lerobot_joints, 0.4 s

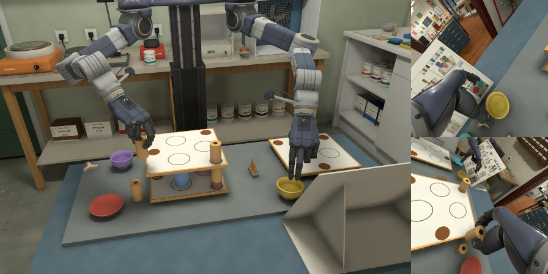R joints 49 71 -71 75 84 -70 -31, 584 -222 205, 0 0 -100, 65 76 0, 26, tips 15 26 124, 24 67 125, 6 68 125, -10 43 56, -22 42 51. L joints 30 75 -83 49 78 -49 -7, 698 199 138, 0 0 -100, -91 40 0, 95, tips 15 8 124, 23 -102 126, 7 -102 125, -10 -40 66, -22 -39 59. Torso joints 644. Base. Camera 1399 -163 649, -87 14 -48, 17 98 -3
{"right_j1.pos": 49.1, "right_j2.pos": 70.9, "right_j3.pos": -70.7, "right_j4.pos": 75.2, "right_j5.pos": 84.1, "right_j6.pos": -70.0, "right_j7.pos": -30.9, "right_grip.pos": 27, "right_thumb_x.pos": 15.1, "right_thumb_y.pos": 26.2, "right_thumb_z.pos": 123.9, "right_index_x.pos": 23.6, "right_index_y.pos": 66.6, "right_index_z.pos": 125.2, "right_middle_x.pos": 6.5, "right_middle_y.pos": 67.5, "right_middle_z.pos": 124.9, "right_ring_x.pos": -9.8, "right_ring_y.pos": 42.7, "right_ring_z.pos": 55.9, "right_little_x.pos": -22.0, "right_little_y.pos": 41.9, "right_little_z.pos": 51.2, "left_j1.pos": 30.4, "left_j2.pos": 75.0, "left_j3.pos": -82.8, "left_j4.pos": 49.4, "left_j5.pos": 78.1, "left_j6.pos": -48.7, "left_j7.pos": -6.8, "left_grip.pos": 99, "left_thumb_x.pos": 15.4, "left_thumb_y.pos": 7.9, "left_thumb_z.pos": 124.4, "left_index_x.pos": 23.4, "left_index_y.pos": -101.8, "left_index_z.pos": 125.6, "left_middle_x.pos": 6.7, "left_middle_y.pos": -101.7, "left_middle_z.pos": 125.3, "left_ring_x.pos": -9.7, "left_ring_y.pos": -40.0, "left_ring_z.pos": 65.9, "left_little_x.pos": -21.7, "left_little_y.pos": -39.0, "left_little_z.pos": 59.0, "t1.pos": 644.4, "forward.pos": 0.0, "left.pos": 0.0, "turn_left.pos": 0.0}

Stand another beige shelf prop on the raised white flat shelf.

{"right_j1.pos": 56.1, "right_j2.pos": 66.4, "right_j3.pos": -75.0, "right_j4.pos": 91.4, "right_j5.pos": 79.1, "right_j6.pos": -69.7, "right_j7.pos": -21.4, "right_grip.pos": 12, "right_thumb_x.pos": 15.4, "right_thumb_y.pos": 37.4, "right_thumb_z.pos": 121.1, "right_index_x.pos": 23.3, "right_index_y.pos": 61.2, "right_index_z.pos": 123.2, "right_middle_x.pos": 6.3, "right_middle_y.pos": 61.5, "right_middle_z.pos": 123.0, "right_ring_x.pos": -9.9, "right_ring_y.pos": 42.9, "right_ring_z.pos": 55.6, "right_little_x.pos": -21.7, "right_little_y.pos": 41.9, "right_little_z.pos": 51.2, "left_j1.pos": 30.3, "left_j2.pos": 75.0, "left_j3.pos": -82.8, "left_j4.pos": 49.3, "left_j5.pos": 78.1, "left_j6.pos": -48.7, "left_j7.pos": -6.8, "left_grip.pos": 98, "left_thumb_x.pos": 15.4, "left_thumb_y.pos": 8.0, "left_thumb_z.pos": 124.5, "left_index_x.pos": 23.4, "left_index_y.pos": -101.1, "left_index_z.pos": 124.9, "left_middle_x.pos": 6.6, "left_middle_y.pos": -101.6, "left_middle_z.pos": 125.5, "left_ring_x.pos": -9.8, "left_ring_y.pos": -39.9, "left_ring_z.pos": 65.6, "left_little_x.pos": -21.2, "left_little_y.pos": -39.2, "left_little_z.pos": 58.8, "t1.pos": 643.9, "forward.pos": 0.0, "left.pos": 0.0, "turn_left.pos": 0.0}
